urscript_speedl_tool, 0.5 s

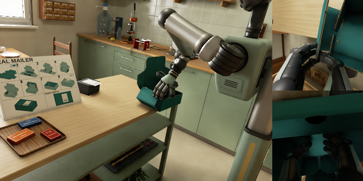R 258 532 1308, -22 93 -28, 72 -4 -69, 30, tips 0 -25 145, 23 23 146, 0 23 147, -23 23 147. L 189 455 1145, -45 86 -26, 53 48 70, 0, tips 0 4 143, 23 -8 146, 0 -11 146, -23 4 142. Base. Camera 1380, 4 35 93, 99 -12 0

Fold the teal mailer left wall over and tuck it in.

speedl(in_tool([0.000, 0.000, 0.000, 0.00, 0.00, 0.00]), a=5) # right
rq_move(193) # right
set_thumb([0.000, 0.000, 0.000]) # right
set_index([0.000, 0.000, 0.000]) # right
set_middle([0.000, 0.000, 0.000]) # right
set_ring([0.000, 0.000, 0.000]) # right
speedl(in_tool([0.001, -0.026, 0.014, -0.21, -0.01, -0.03]), a=5) # left
rq_move(255) # left
set_thumb([0.000, 0.031, 0.015]) # left
set_index([0.000, -0.029, 0.011]) # left
set_middle([0.000, -0.025, 0.009]) # left
set_ring([0.000, 0.000, 0.000]) # left
set_base([0.000, 0.000, 0.000])
